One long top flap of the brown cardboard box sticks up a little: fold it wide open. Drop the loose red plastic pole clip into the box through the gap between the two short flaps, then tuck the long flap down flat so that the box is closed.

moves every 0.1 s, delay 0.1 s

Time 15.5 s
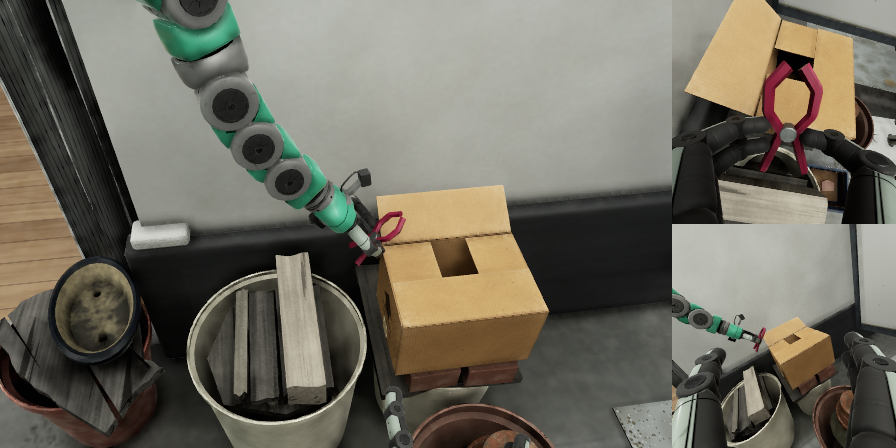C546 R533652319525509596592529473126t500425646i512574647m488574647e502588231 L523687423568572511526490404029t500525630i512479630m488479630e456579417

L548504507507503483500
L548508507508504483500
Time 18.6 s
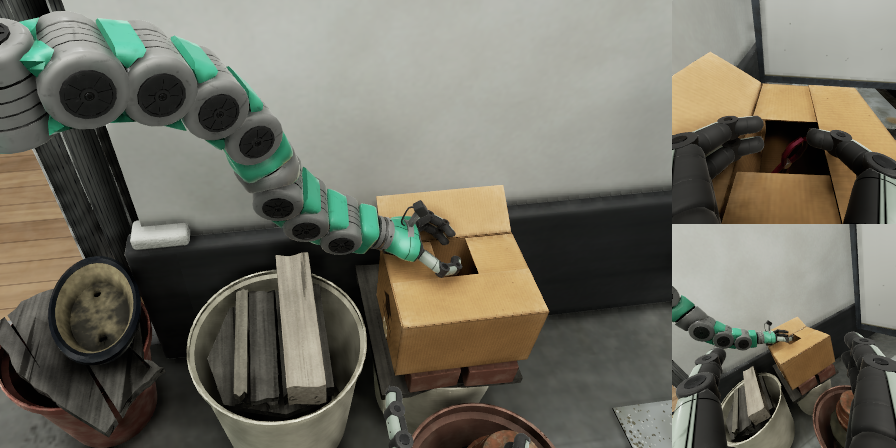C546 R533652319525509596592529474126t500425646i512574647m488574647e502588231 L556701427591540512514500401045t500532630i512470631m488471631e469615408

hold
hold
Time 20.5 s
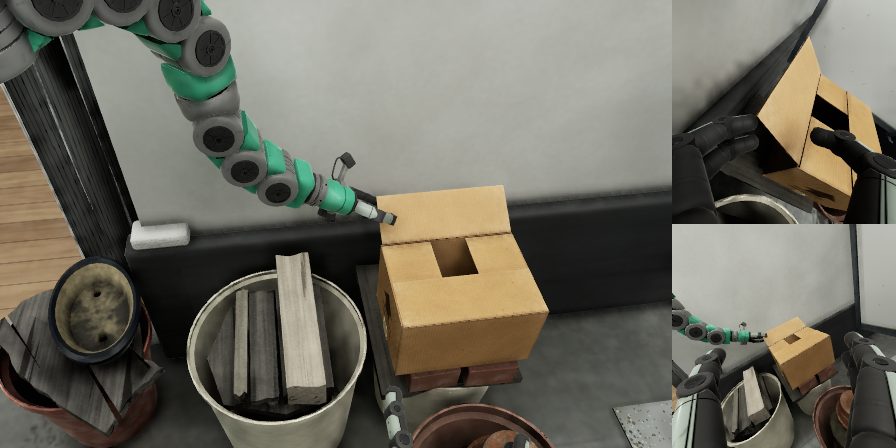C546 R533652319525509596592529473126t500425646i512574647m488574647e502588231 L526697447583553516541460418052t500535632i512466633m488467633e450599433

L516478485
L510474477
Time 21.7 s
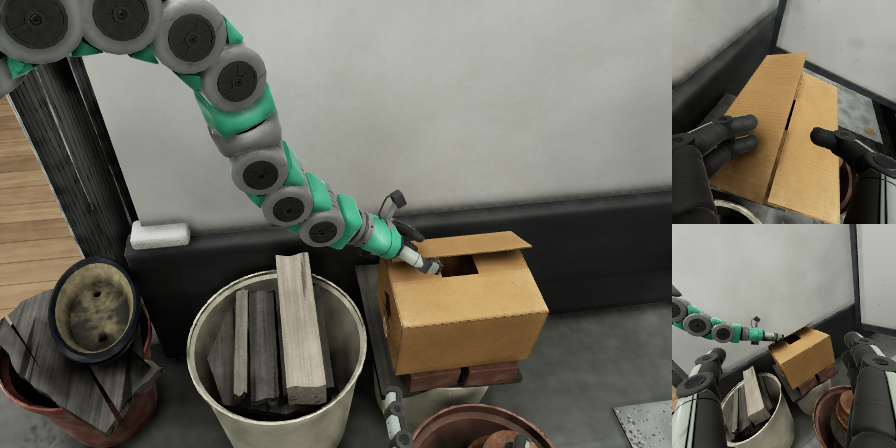C546 R533652319525509596592529473126t500425646i512574647m488574647e502588231 L542694416580559515534477409052t500535632i512466633m488466633e467593404

L503513494
L501509497
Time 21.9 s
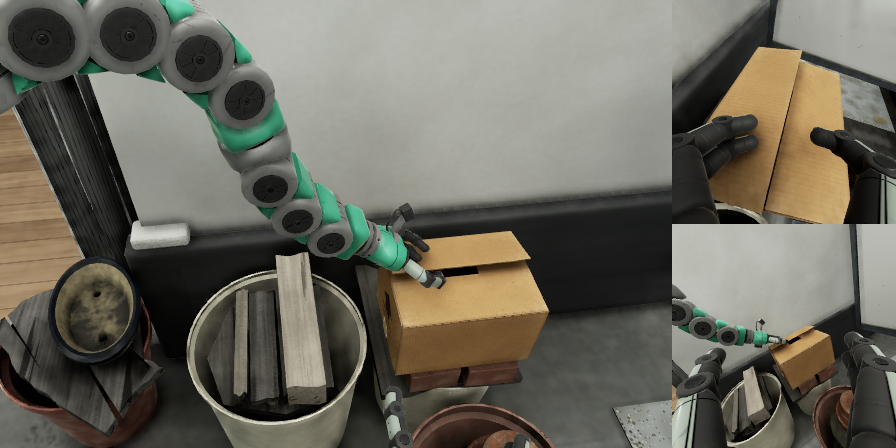C546 R533652319525509596592529473126t500425646i512574647m488574647e502588231 L544698414578560515531483406052t500535632i512466633m488466633e469596400

L500506500
L500504501
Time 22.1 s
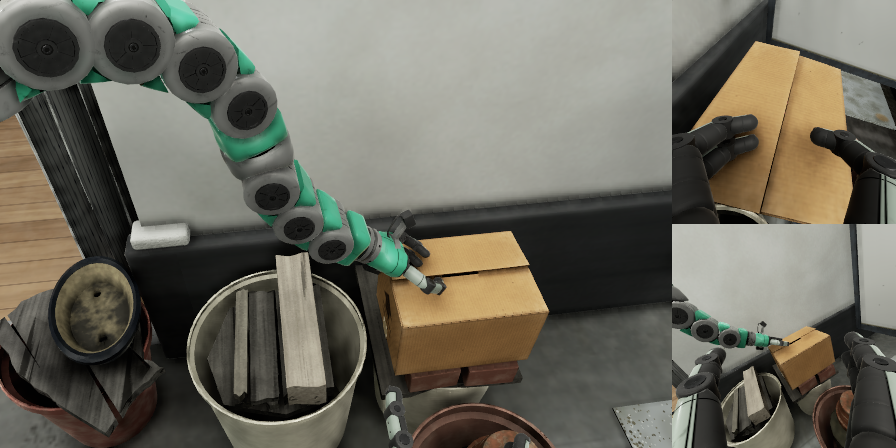C546 R533652319525509596592529473126t500425646i512574647m488574647e502588231 L544700413578560515531484406052t500535632i512466633m488466633e469598399

L500502500
L500501500
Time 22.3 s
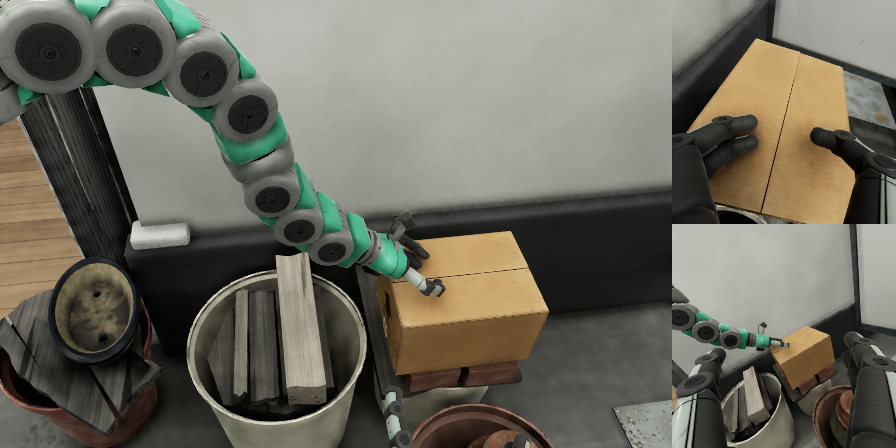C546 R533652319525509596592529473126t500425646i512574647m488574647e502588231 L544701413578561515531484406052t500535632i512466633m488466633e470599399

hold
hold
L497487499501501500500m500499500
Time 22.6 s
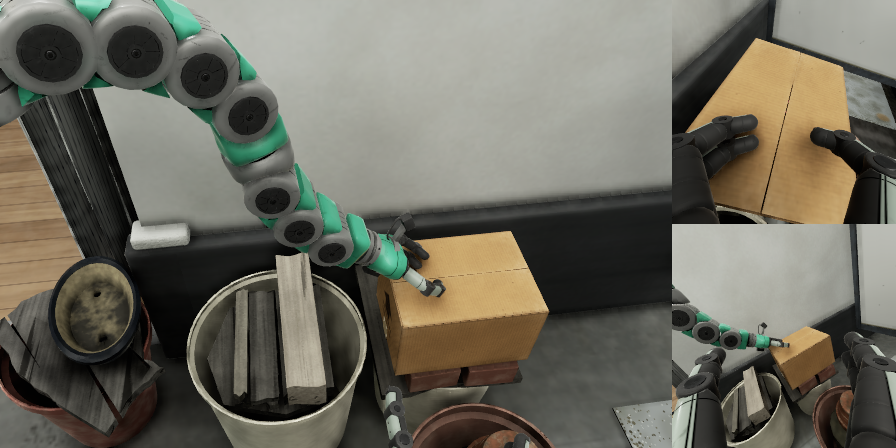C546 R533652319525509596592529473126t500425646i512574647m488574647e502588231 L544701413578560515531484406052t500535632i512466633m488467633e470599399

L492474498502502500500
L486469497503502500500
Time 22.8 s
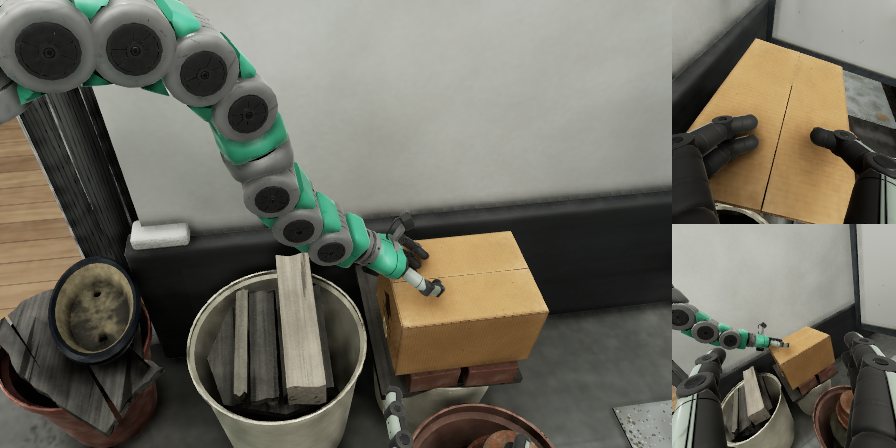C546 R533652319525509596592529474126t500425646i512574647m488574647e502588231 L543699413578560515530485406052t500535632i512466633m488466633e469597399

L480469496504503500500
L473470494505504500500
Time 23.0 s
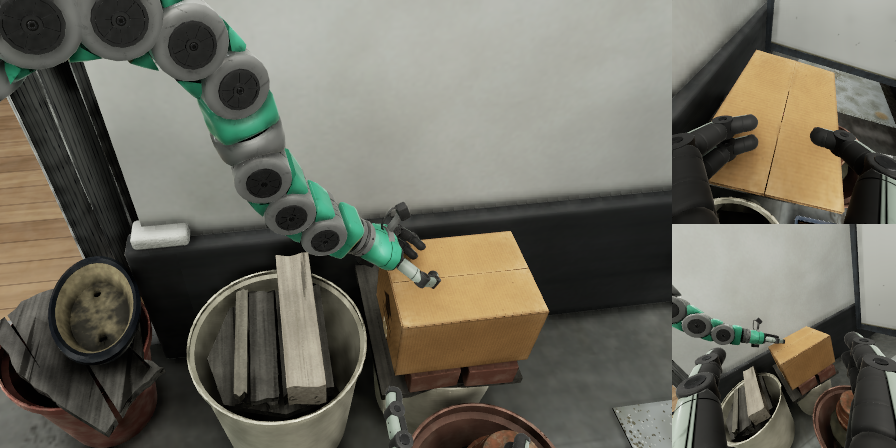C546 R533652319525509596592529474126t500425646i512574647m488574647e502588231 L540692413579560516529487405052t500535632i512466633m488466633e466590401

L467473494506505500500
L465473493506505500500
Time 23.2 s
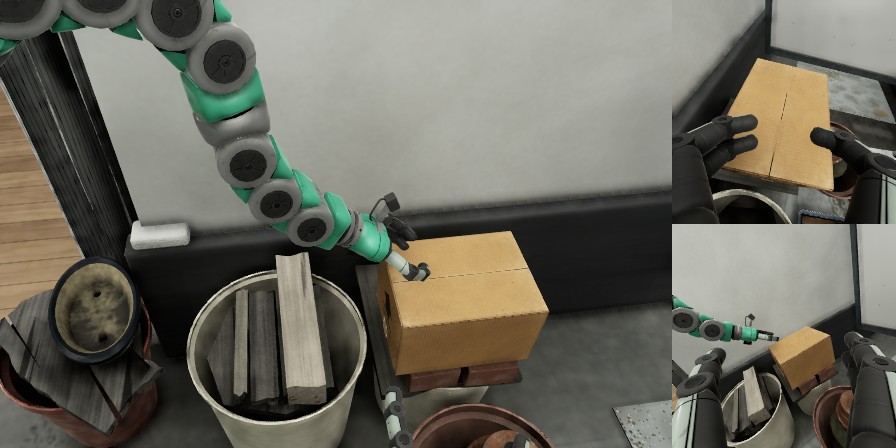C546 R533652319525509596592529474126t500425646i512574647m488574647e502588231 L534686412579559516527490404052t500535632i512466633m488466633e462583403

L465476493505505500500
L472478495504504500500
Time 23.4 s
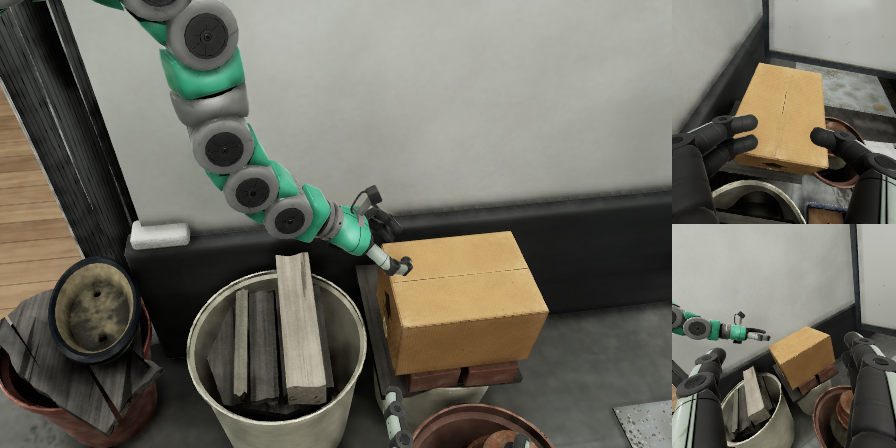C546 R533652319525509596592529474126t500425646i512574647m488574647e502588231 L526680410580558516523495403052t500535632i512466633m488466633e458577405

L477486496503503500500
L488491499
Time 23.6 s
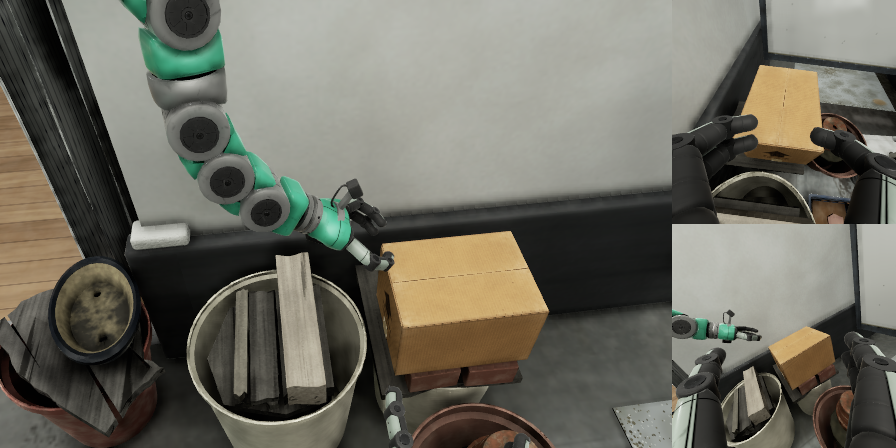C546 R533652319525509596592529474126t500425646i512574647m488574647e502588231 L520675409580558516520498402052t500535632i512466633m488466633e454573407

L496498499501501500500
L500500500
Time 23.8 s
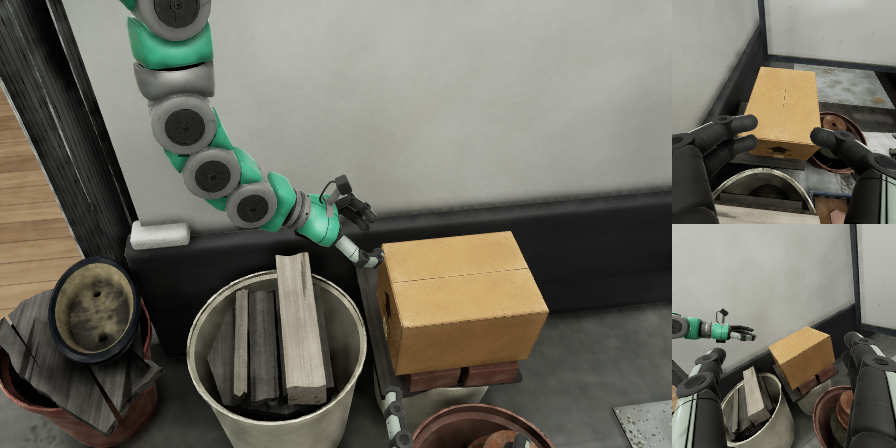C546 R533652319525509596592529474126t500425646i512574647m488574647e502588231 L517672408581557516519500402052t500535632i512466633m488466633e452571407

hold
hold
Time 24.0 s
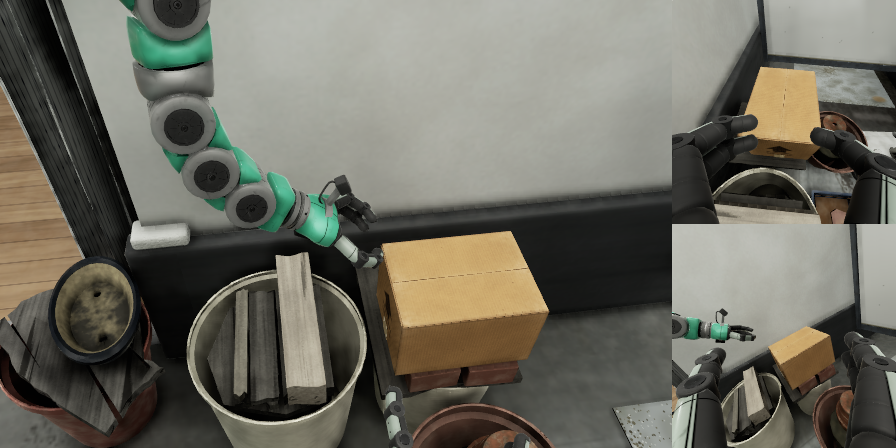C546 R533652319525509596592529474126t500425646i512574647m488574647e502588231 L517673408581557516519500402052t500535632i512466633m488466633e452571407

hold
hold
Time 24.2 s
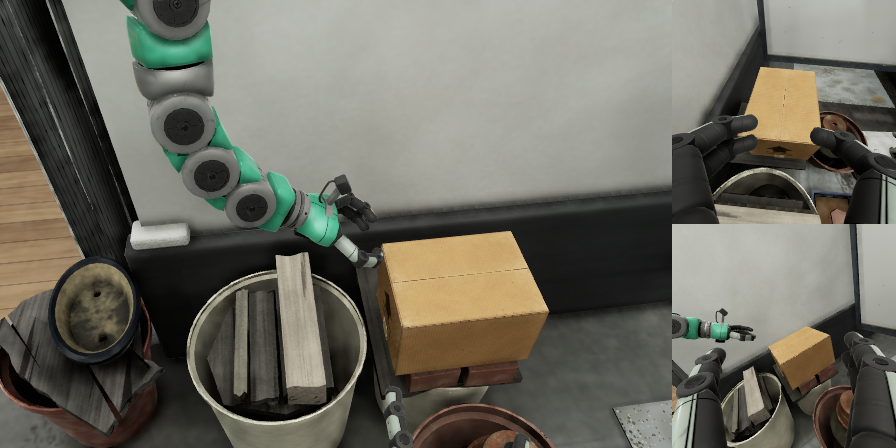C546 R533652319525509596592529474126t500425646i512574647m488574647e502588231 L517672408581557516519500402052t500535632i512466633m488466633e452571407

hold
hold
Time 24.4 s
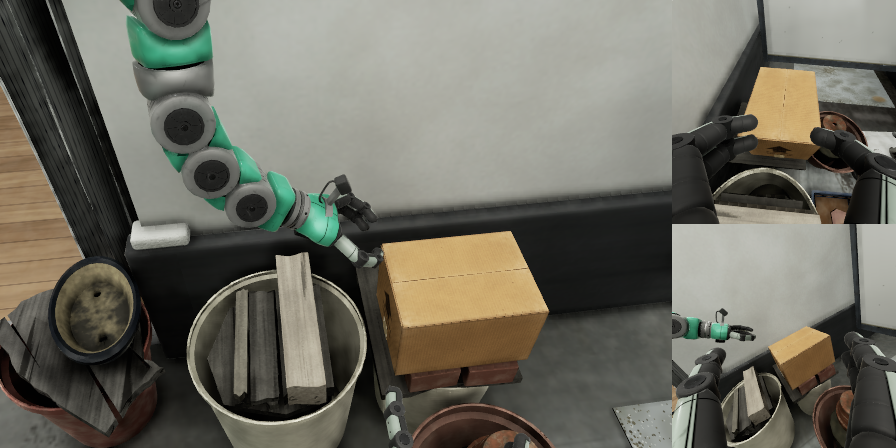C546 R533652319525509596592529474126t500425646i512574647m488574647e502588231 L517673408581557516519500402052t500535632i512466633m488466633e452571407

hold
hold
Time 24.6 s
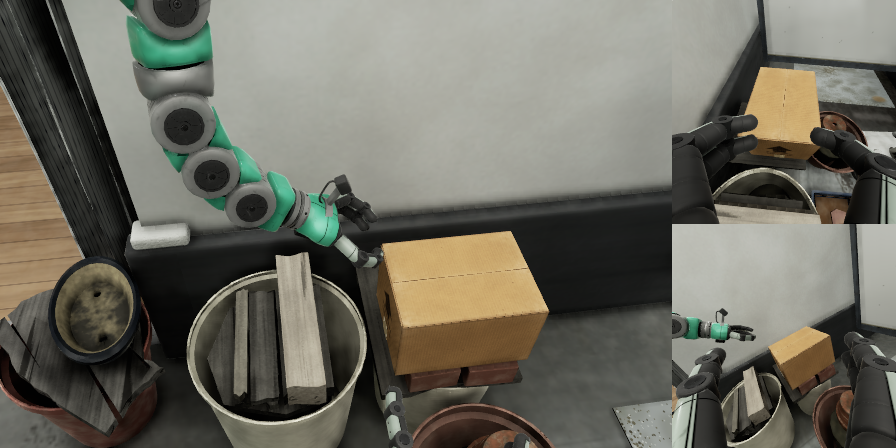C546 R533652319525509596592529474126t500425646i512574647m488574647e502588231 L517673408581557516519500402052t500535632i512466633m488466633e452571407

done
